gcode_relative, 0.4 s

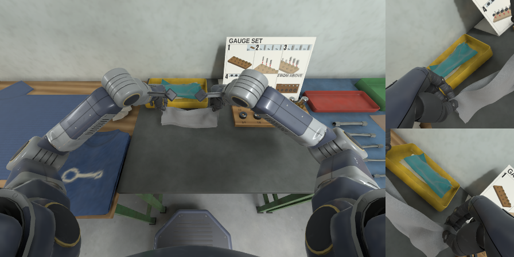R 502 -83 160, 7 5 -100, 99 15 8, 0, tips 16 44 121, 20 58 125, 4 56 125, -13 52 122, -27 54 109. L 503 117 161, 7 -5 -100, -98 16 -8, 0, tips 19 -47 123, 20 -62 124, 4 -47 125, -13 -51 121, -28 -52 109. Base. Head 0 54. Camera 106 0 582, 58 0 -81, 0 -100 0

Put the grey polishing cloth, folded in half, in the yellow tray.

T1 G91 G1 X26.5 Y25.4 Z-3.8 A0.4 B-0.5 C-0.1 S0.0
T2 G91 G1 X26.1 Y26.4 Z-3.5 A0.1 B-0.6 C-0.1 S0.0
